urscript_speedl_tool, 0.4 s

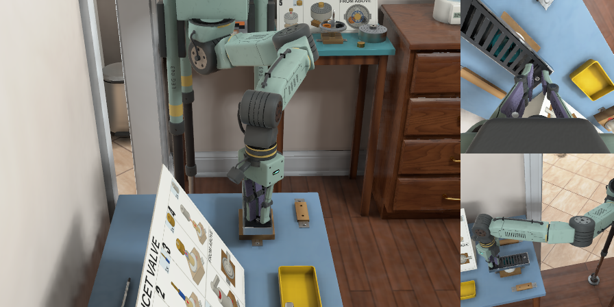R 53 762 1051, 0 100 0, 68 0 -73, 14. Base. Camera 1674, -1 51 86, 100 1 0

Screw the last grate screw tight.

speedl(in_tool([-0.004, 0.012, 0.000, 0.00, 0.00, 1.47]), a=5)
rq_move(255)
set_base([0.000, 0.000, 0.000])
